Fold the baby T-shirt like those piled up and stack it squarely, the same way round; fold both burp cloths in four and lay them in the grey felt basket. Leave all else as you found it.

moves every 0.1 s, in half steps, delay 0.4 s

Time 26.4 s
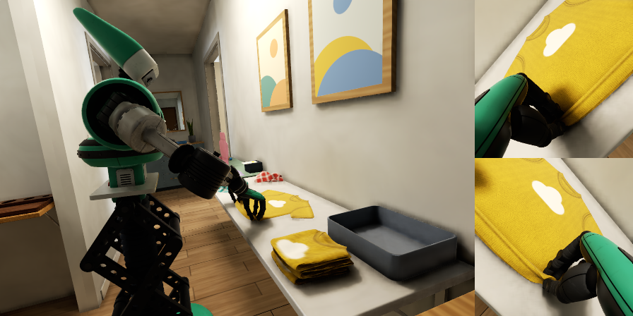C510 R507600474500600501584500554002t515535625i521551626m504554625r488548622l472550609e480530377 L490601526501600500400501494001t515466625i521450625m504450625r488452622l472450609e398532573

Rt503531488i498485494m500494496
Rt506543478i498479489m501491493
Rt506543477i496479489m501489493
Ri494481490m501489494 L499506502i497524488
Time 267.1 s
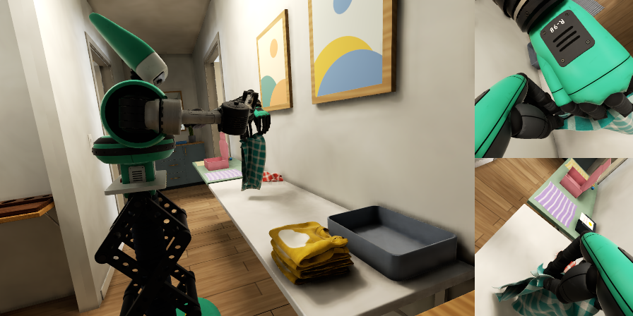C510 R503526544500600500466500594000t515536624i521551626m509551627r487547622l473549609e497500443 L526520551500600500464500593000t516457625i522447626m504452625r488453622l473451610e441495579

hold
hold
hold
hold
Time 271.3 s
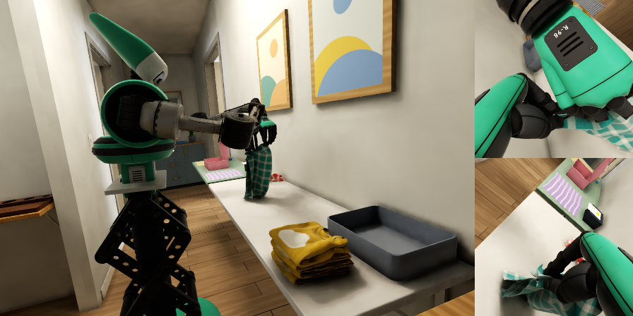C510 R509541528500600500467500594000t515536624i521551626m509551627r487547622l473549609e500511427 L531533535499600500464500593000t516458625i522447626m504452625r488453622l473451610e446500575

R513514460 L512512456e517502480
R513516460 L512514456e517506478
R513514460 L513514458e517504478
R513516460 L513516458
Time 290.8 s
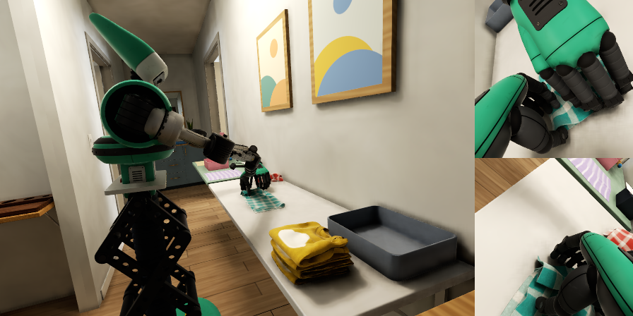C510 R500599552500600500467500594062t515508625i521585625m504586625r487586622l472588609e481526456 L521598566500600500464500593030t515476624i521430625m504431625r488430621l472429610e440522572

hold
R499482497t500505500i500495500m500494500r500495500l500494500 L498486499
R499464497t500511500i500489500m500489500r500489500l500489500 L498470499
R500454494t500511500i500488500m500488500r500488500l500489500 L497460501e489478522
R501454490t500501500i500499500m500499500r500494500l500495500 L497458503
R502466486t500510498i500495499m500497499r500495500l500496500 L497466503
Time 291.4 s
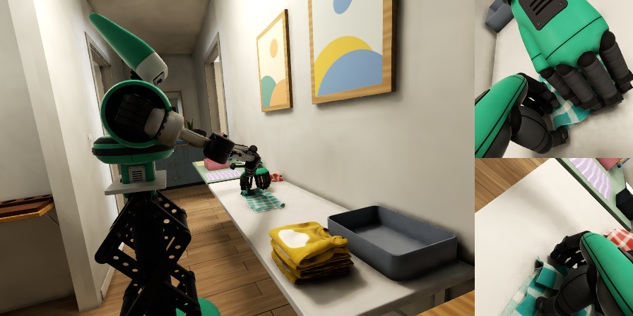C510 R500598552500600500467500594062t515508625i521585625m504585625r487586622l473588609e481526456 L521598566500600500464500593030t515476624i521430625m504431625r488430621l472429610e440522572

R505480483t500501500i500497500m500497500l500499500 L495478503
R509488478t500504500l500498500 L494484504500498500500
R510488474t501509499i500495500m500497500 L494486504
R512490468t502525493i499488497m500494498 L492486506500498500500
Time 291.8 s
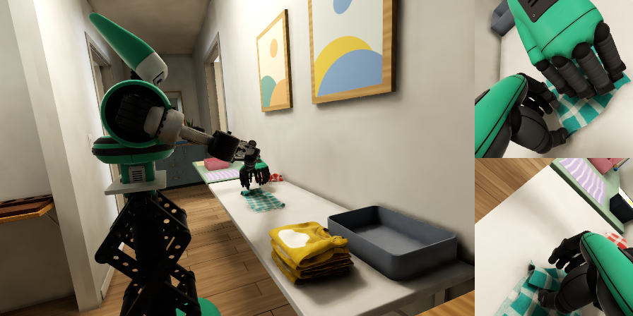C510 R501589550500600500467500594044t515517625i521576626m504576625r487575622l473576609e486523451 L520590567500600500464500593030t515476624i521430625m504431625r488430621l472429610e437518576

R514490463500502500500t500499500i500501500m500499500 L489486507500496500500
R517492455t499491502i500504501m500501501e521494454 L490488505500496500500
R520492452499502502500 L489490507500496500500
R523492447499502502500 L487490506499494502500
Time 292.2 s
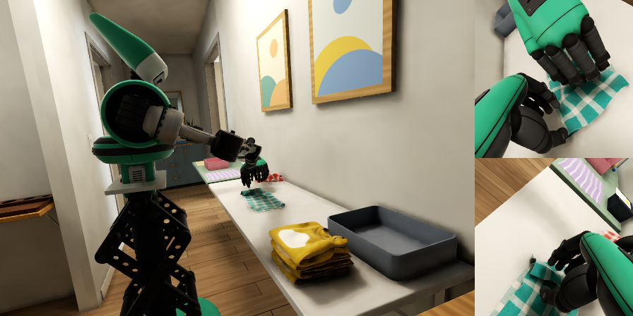C510 R503586545500600500467500594029t516526624i521570625m504571625r487572622l473574609e489523445 L519586568500600500463500593030t515476624i521430625m504431625r488430621l472429610e435517578

R525492443499502502500 L487492508499494502500
R526494437500504500500 L485492508500494500500
R528496431 L484492510500492500500
R530496426499502502500 L482494509500492500500
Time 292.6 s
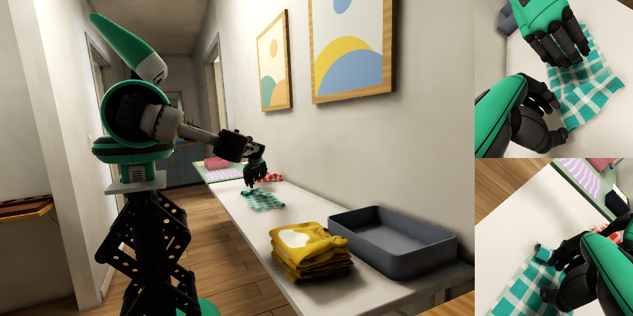C510 R507584535500600500468500595032t515523624i521571626m504571626r487572622l473574609e494522435 L517584569500600500460500592030t515476624i521430625m504431625r488430621l472429610e432516581

R533496422499504502500e506492435 L482494511500492500500
R536496419e505488432 L481496513500492500500
R540496414500504500500 L482496511500492500500
R542498408 L481496513500490500500
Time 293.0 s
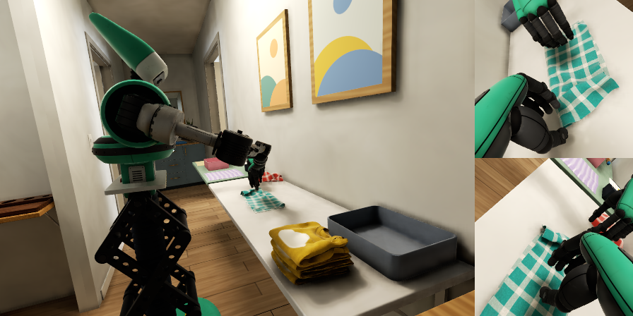C510 R513583521500600500470500595033t515523624i521571626m504571626r487572622l473574609e496522422 L514582571499600500455500589030t515476624i521430625m504431625r488430621l472429610e427515584

R542498408499504502500 L479496512500490500500
R533500422497504501500 L482498511498492499500
R525500443 L487500508498494499500
R514500471500502500500
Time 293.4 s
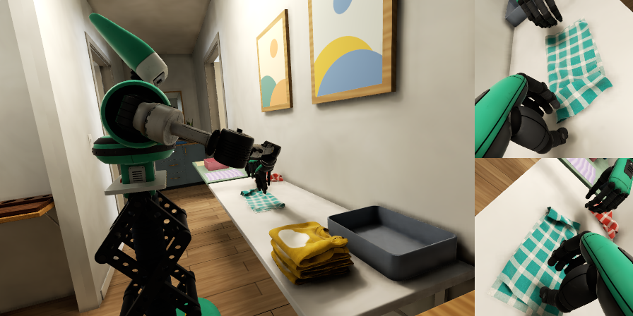C510 R521582503500600501473499596033t515523624i521571626m504571626r487572622l473574609e496521407 L510581574499600501449499586030t515476624i521430625m504431625r488430621l472429610e421514587

R505500491
L500500500
hold
L499498497
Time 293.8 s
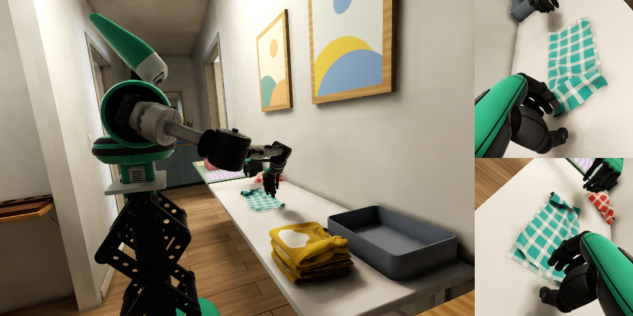C510 R528582488500600500475500597033t515523624i521571626m504571626r487572622l473574609e494520395 L506581576500600500445500583030t515476624i521430625m504431625r488430621l472429610e416513589

R492500504498498499500 L492500491502504501500
R486500510 L485502482502510501500
R478502516496498499500e504494508 L478504472500516500500
R474506517496498499500e506494508 L473506466500520500500
R472508516496498499500 L471510466502518501500
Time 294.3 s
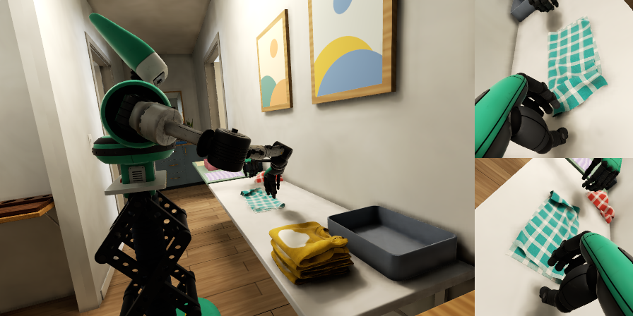C510 R528582487500600500476500597033t515523624i521571626m504571626r487572622l473574609e494520394 L506581576500600500445500583030t515476624i521430625m504431625r488430621l472429610e416513589

R472512516496500499500 L475514467502516501500
R474512517496500499500 L480516471500514500500e497498501
R475516513496498499500 L483520474500510500500
R475520511496498499500 L488520477
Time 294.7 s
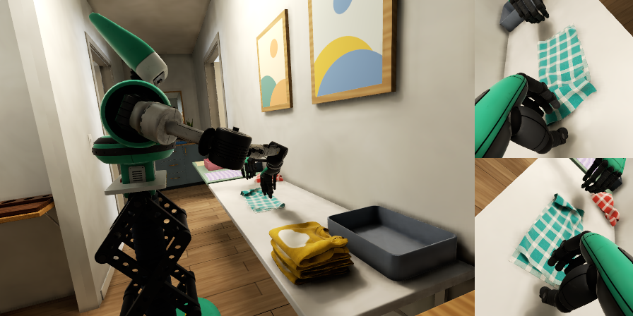C510 R524583490501600498474502597033t515523624i521571626m504571626r487572622l473574609e495519396 L502582571500600501454499589030t515476624i521430625m504431625r488430621l472429610e414513590

R478522510496500499500 L490524480502502501500
R480528508496500499500 L493530483
R481534507 L496534486502500501500
R488538505498500499500 L498538493
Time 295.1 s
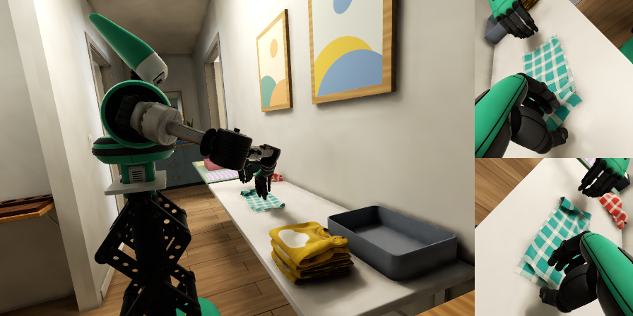C510 R518586493502600495473506596033t515523624i521571626m504571626r487572622l473574609e495520398 L497586564500600502463498593030t515476624i521430625m504431625r488430621l472429610e413513590

R495536503 L499538497
R500528500 L501530498
R501518498 L500522500
R498508499 L498512499
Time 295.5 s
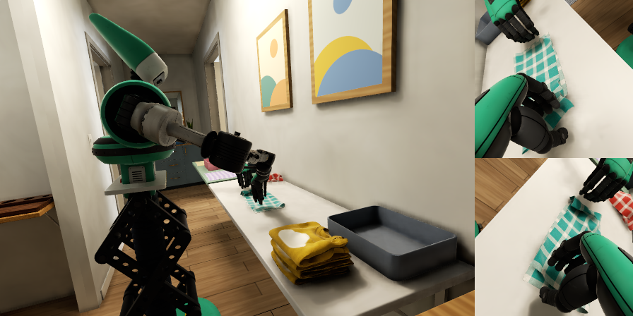C510 R514592495502600492473508596033t515523624i521571626m504571626r487572622l473574609e494523400 L496592561499600503464497593030t515476624i521430625m504431625r488430621l472429610e413515589

hold
R500500500
hold
hold
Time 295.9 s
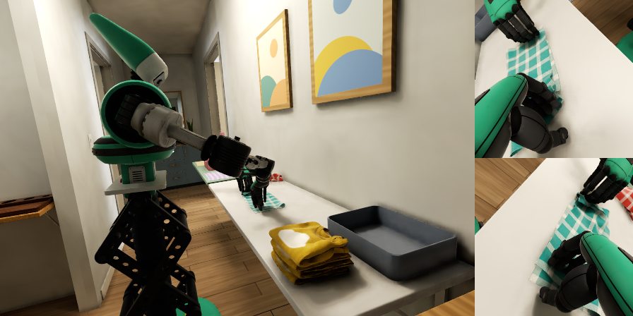C510 R513599495502600492473509596033t515523624i521571626m504571626r487572622l473574609e493526401 L496599560499600503464497593030t515476624i521430625m504431625r488430621l472429610e414518588

L500502500m500499500
L500504500
L500506500
L500506500
hold
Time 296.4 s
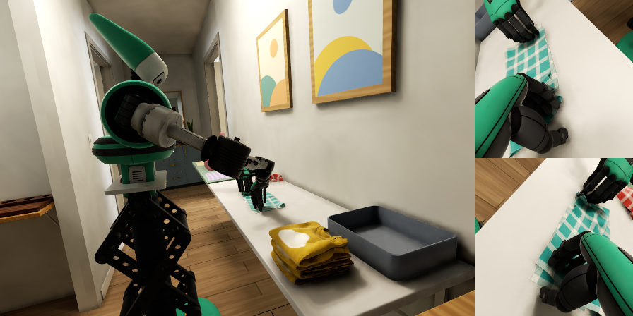C510 R513599495502600492473509596033t515523624i521571626m504571626r487572622l473574609e493526401 L496600560499600503464497593030t515476624i521430625m504431625r488430621l472429610e414518588

L500506500
hold
hold
Lm500498501
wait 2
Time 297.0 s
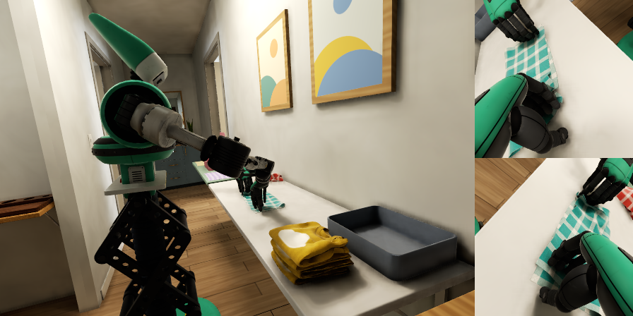C510 R513599495502600492473509596033t515523624i521571626m504571626r487572622l473574609e493526401 L496600560500600503464497593029t515476624i521431625m504431625r488430621l472429610e414519587

Li501499501m500498502
R500502500
Lm500497502
R500504500 L497508501
Li500498500m499497501
R500504500 Lm499496501
Li500497500
Ri500501500
hold
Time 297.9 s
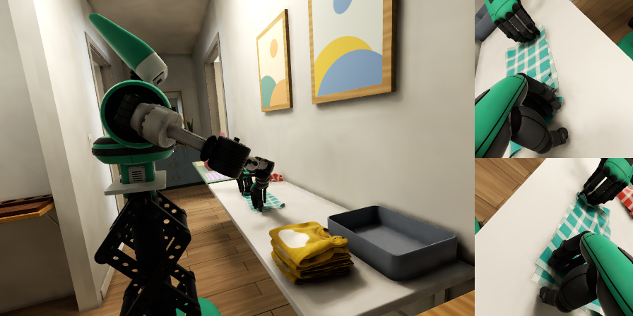C510 R513600495502600492474509596033t515523624i521571626m504571626r487572622l473574609e493526401 L496600560500600503464497593029t515476624i521432625m504432625r488430621l472429610e414519587

Li500498501
hold
Rm499501499
Ri501502500
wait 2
Rm501500501
R503502499 Lm500497502
R503502497 Li500497500
R502502492
R504502487
R507502485 Lm500496502
R507502485i499500501
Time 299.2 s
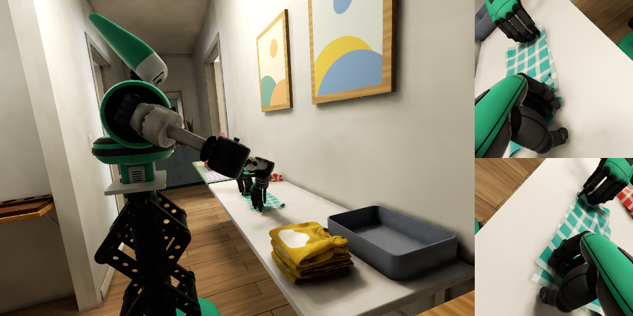C510 R513600495502600492474508596034t515522624i521571625m504572625r487572622l473574609e493526401 L496600560500600503464497593030t515476624i521431626m504431625r488430621l472429610e414519587

R505502485
R505502485i499499500m499499499 Li500499501
R507502485i500498500
R507502485
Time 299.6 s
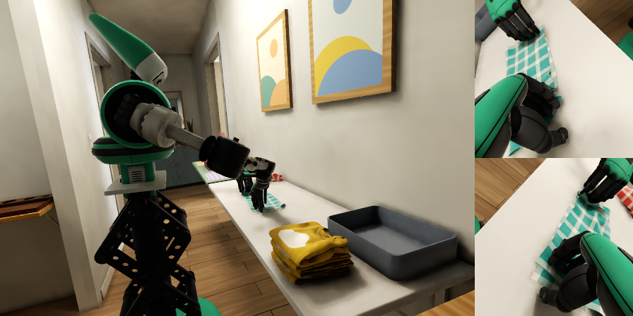C510 R514600493502600492473508596035t515522624i522572625m504572626r487572622l473574609e493526400 L496600560500600503464497593030t515476624i521430625m504431625r488430621l472429610e414519587

R507502485i500498500
R505502485m501501501 Lm500496501
R504502487
R506500487 Li501499500
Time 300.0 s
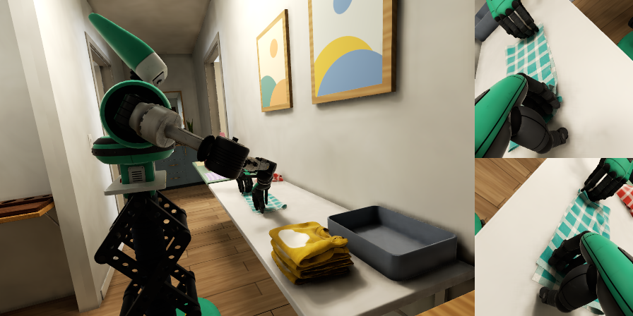C510 R515600490502600492473508596034t515522624i521572626m504571625r487572622l473574609e492525397 L496600560500600503464497593030t515476624i521430626m504431626r488430621l472429610e414519587

R506502487i501499499
R504502487 Lm499497501
R504500487 Li500499500
R505500485
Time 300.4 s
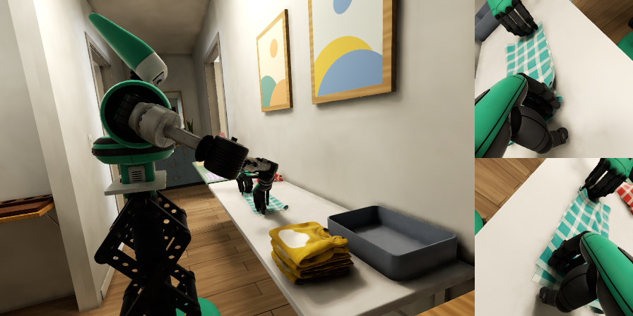C510 R515600487502600492474508596034t515522624i521571626m504572625r487572622l473574609e492525395 L496600560500600503464497593031t515476624i521430626m504430625r488430621l472429610e414519587

R504502489m499499499
R504502493i500501501 Li500499500
R504502495
Ri499500500
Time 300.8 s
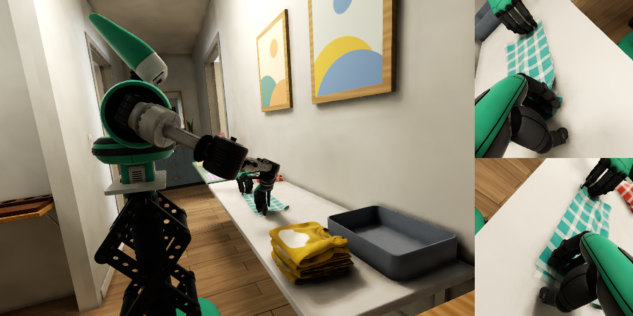C510 R517600484503600492474509596034t515522624i521570625m504572626r487572622l473574609e491525393 L496600560500600503464497593031t515476624i521431626m504430625r488430621l472429610e414519587

Ri499500500
Rm501500501 Lm500498502
hold
R503502497i500499500
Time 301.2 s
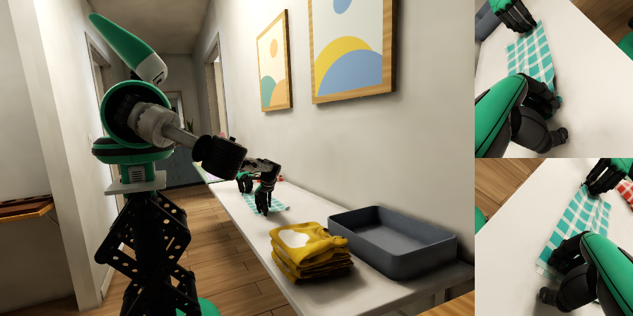C510 R517600482503600492473508596034t515522624i522572626m503571625r487572622l473574609e491525392 L496600560500600503464497593031t515476624i521430625m504430625r488430621l472429610e414519587

R504502495 Lm501498501
R505502491
R503502490 Li500499500
R502502492 Li500499500
Rm499500499 Li499500500
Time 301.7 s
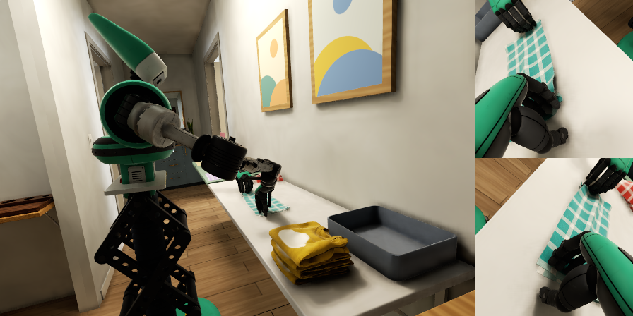C510 R517600482502600492473508596034t515522624i521572626m504571626r487572622l473574609e491525391 L496600560500600503464497593030t515476624i521430625m504430625r488430621l472429610e414519587

Ri500498500 Li500500501
Li500500501m499499501
Li501500500
R503496499i500498499 L497500501
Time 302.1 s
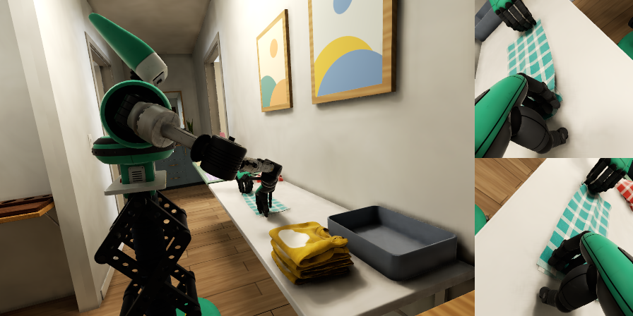C510 R518600480502600492474508596034t515522624i521572626m504572626r487572622l473574609e490524390 L496600560500600503464497593031t515476624i521430625m505430625r488430621l472429610e414519587

R503484499 L497484501
R502472501m501500501 L497466501
R499468502i500501501 L500454500m500501500
R499474502 L499456504i499500500m500501499
R504484501 L495462509499498502500
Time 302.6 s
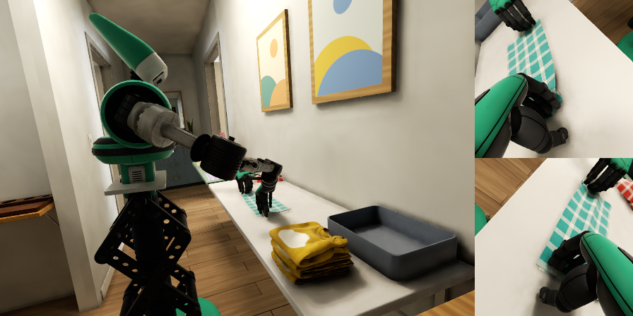C510 R518599480502600492474509596033t515522624i521570625m503571625r487572622l473574609e490524390 L495600560500600503464497593031t515476624i521431625m504429626r488430621l472429610e414519587

R508490502501498503500 L495466517499492502500
R513492506504498501500 L494466525498488499500
R517494507506498502500 L490470537498486499500
R520494509506498502500 L488474544498482499500
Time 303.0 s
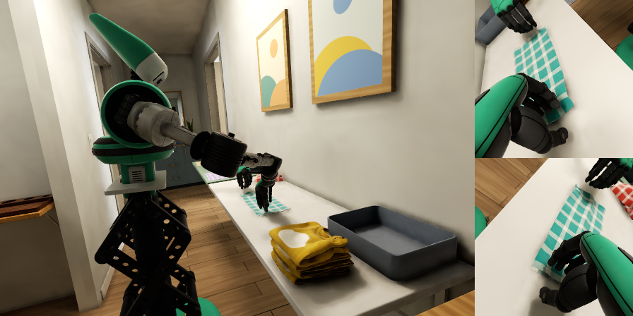C510 R518593480503600492474509596034t515522624i521571626m504572626r487572622l473574609e491522389 L495591561499600503464497593030t515476624i521431625m504430626r488430621l472429610e412515589

R524496510506498502500 L488478551497478501500
R527498513506496502500 L485480558497476501500
R528498511506496502500 L486486556498476499500
R522498509504498501500 L489492547498480499500
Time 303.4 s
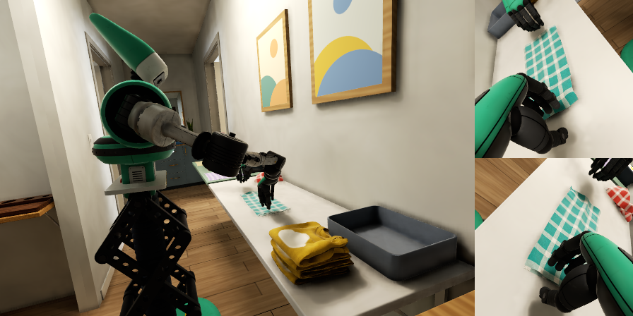C510 R521592481501600495472505596034t515522624i521571626m504572626r487572622l473574609e491522390 L493584567499600502455498589030t515476624i521431625m504430625r488430621l472429610e407512591

R513500504502498501500 L492496531498488499500
R506500502 L496498513500494500500
hold
hold
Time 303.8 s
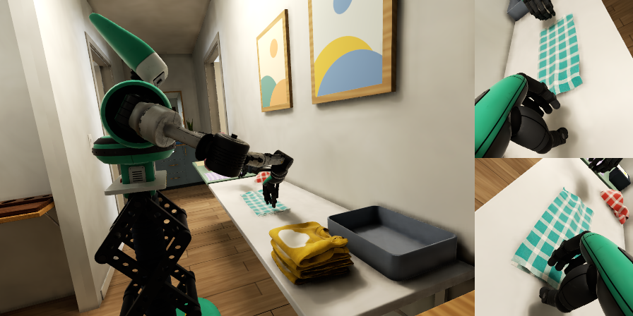C510 R527591484500600499470501595034t515522624i521571626m504572626r487572622l473574609e492523394 L491580579499600500440499580030t515476624i521431625m504430625r488430621l472429610e401508593

R501502504502500501500
R499506510504500499500
R498512514504500499500
R498516514504500501500
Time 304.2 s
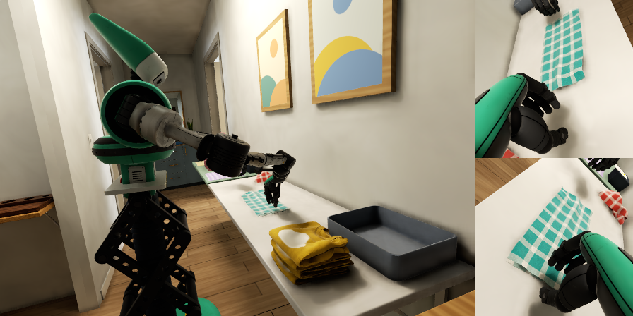C510 R528591485500600499469500595034t515522624i521571626m504572626r487572622l473574609e493524396 L490580582499600500437499577030t515476624i521431625m504430625r488430621l472429610e399507593

R499518510504500501500
R500520506
R501520504
R499520502e499502508
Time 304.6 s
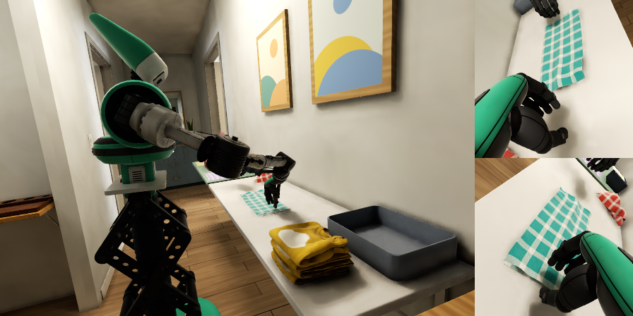C510 R528593487500600502469498595034t515522624i521571626m504572626r487572622l473574609e493525397 L490580582499600500437499577030t515476624i521431625m504430625r488430621l472429610e399507593

R498518499
R501514498
hold
hold
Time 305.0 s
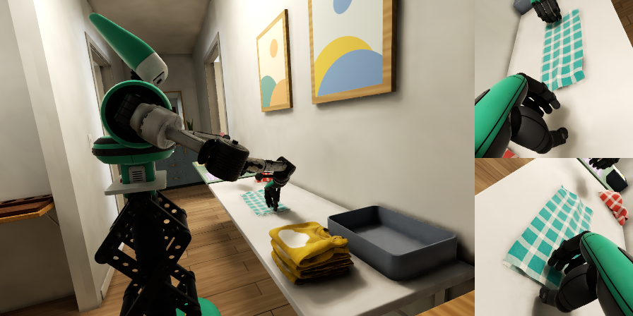C510 R528598488499600503469497595034t515522624i521571626m504572626r487572622l473574609e492527400 L490580582499600500437499578030t515476624i521431625m504430625r488430621l472429610e399507593

hold
R500502500
R500504500
R500506500
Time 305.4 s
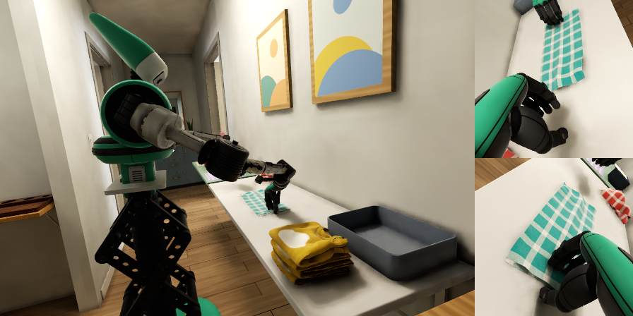C510 R528600488499600503469497595034t515522624i521571626m504572626r487572622l473574609e492528401 L490580582499600500437499578030t515476624i521431625m504430625r488430621l472429610e399507593

R500508500
R498510499
hold
Ri500501499m499500499
hold
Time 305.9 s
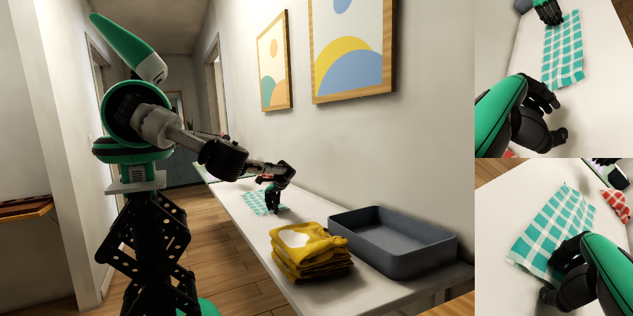C510 R528600488499600504469496595034t515522624i521571626m504571626r487572622l473574609e492528401 L490580582499600500437499578030t515476624i521431625m504430625r488430621l472429610e399507593

hold
hold
Rm500500501
Ri500500501
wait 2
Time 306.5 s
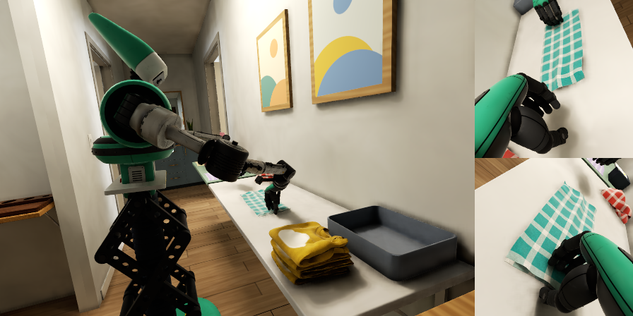C510 R528601488500600503469497595034t515522624i521571625m503571625r487572622l473574609e492528401 L490580582499600500437499578030t515476624i521431625m504430625r488430621l472429610e399507593

Rm501501500
hold
R500508500498500499500t500501500
hold
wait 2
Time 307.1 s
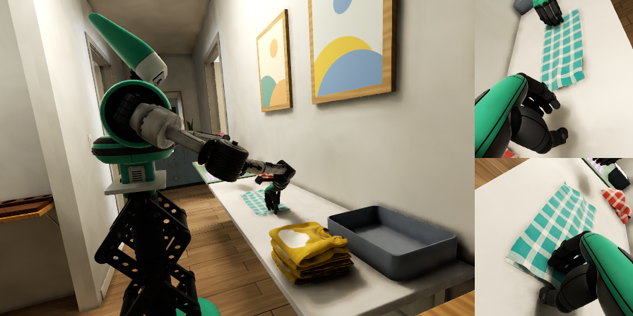C510 R528601488500600503469497595034t515522624i521571626m504571625r487572622l473574609e492528401 L490580582499600500437499578030t515476624i521431625m504430625r488430621l472429610e399507593

Ri501502500
hold
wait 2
Rt500505500i500497500m499496500r500495500l500496500
Ri500496500r500494500
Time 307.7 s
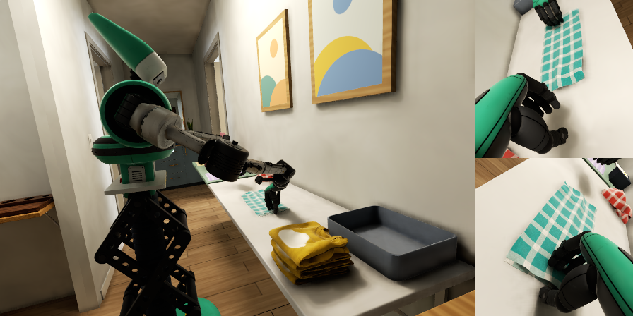C510 R528601489500600503469497595034t515522624i521571625m504571625r487572622l473574609e492528401 L490580582499600500437499578030t515476624i521431625m504430625r488430621l472429610e399507593

Rm500495500r500494500l500495500
Rt500506500i500496500m500495500r500494500l500495500
Ri500496500m500495500r500494500l500495500
Rt500506500i500496500m500495500r500494500l500495500
Rt500507499i500496500m500495500r500494500l500494500
Rt500508499i500496500m500495500r500494500l500494500
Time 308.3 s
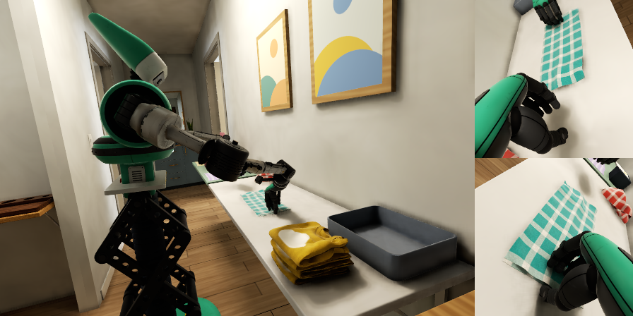C510 R528601488500600502469498595028t515524625i521567625m504567625r487565622l472569609e492528401 L490580582499600500437499578030t515476624i521431625m504430625r488430621l472429610e399507593

Rt500508499i500496500m500495500r500494500l500494500
Rt500506500i500496500m500495500r500494499l500494500
Rt500505500i500496500m500495500r500494499l500494500
Rt500506500i500496500m500495500r500494500l500494500
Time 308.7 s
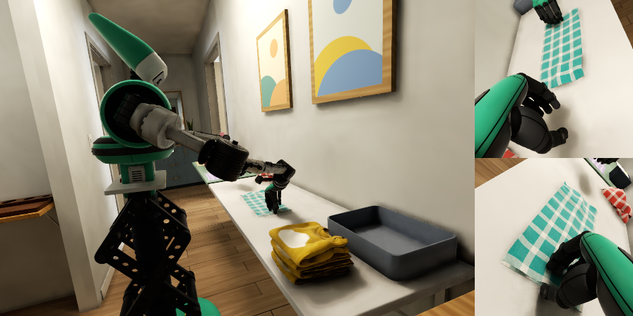C510 R528600488500600502469498595019t515528625i521562625m504561625r487558622l472562609e492528401 L490580582499600500437499578030t515476624i521431625m504430625r488430621l472429610e399507593

Rt500507499i500496500m500494499l500494500
Rt500508499i500496500m500494499l500495500
Rt500508499i500495500m500494500
R499508497t500508499i500495500m500494500
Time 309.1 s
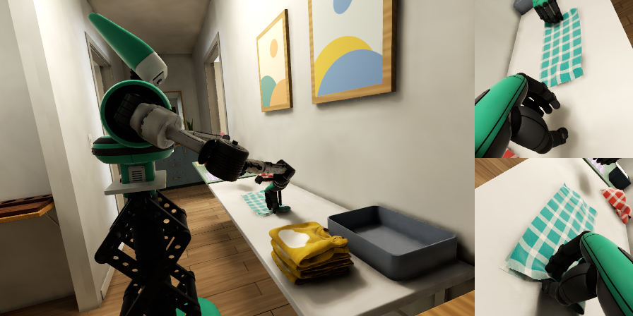C510 R528600489500600503469497595008t515533625i521557625m504556626r487550621l472555610e492528401 L490580582499600500437499577030t515476624i521431625m504430625r488430621l472429610e399507593

Rt500503499i500494499m501499499
Ri500493499
Rt501518494i499492497m501494497
Rt502533487i498486494m501489496
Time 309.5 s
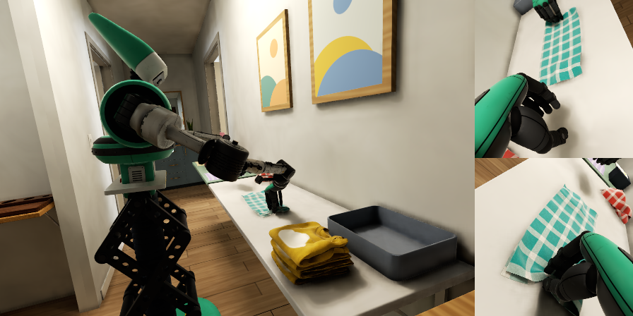C510 R528600489500600503469497595001t516536626i521554626m503551626r487547622l472549610e492528401 L490580582499600500437499578030t515476624i521431625m504430625r488430621l472429610e399507593

Rt505544476i497480489m501486493
Rt505545476m501486493
Ri496479489
hold
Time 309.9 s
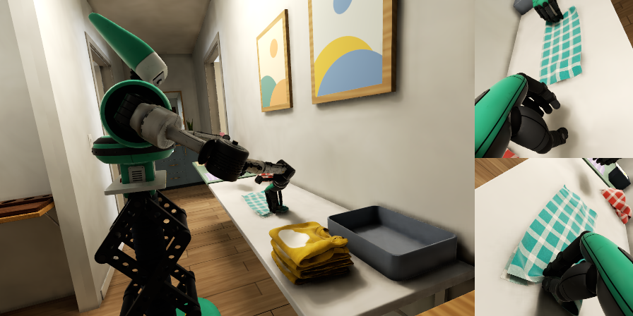C510 R528600489500600503469497595000t516536626i522550625m504551626r487547622l472549610e492528401 L490580582499600500437499578030t515476624i521431625m504430625r488430621l472429610e399507593

hold
hold
hold
hold
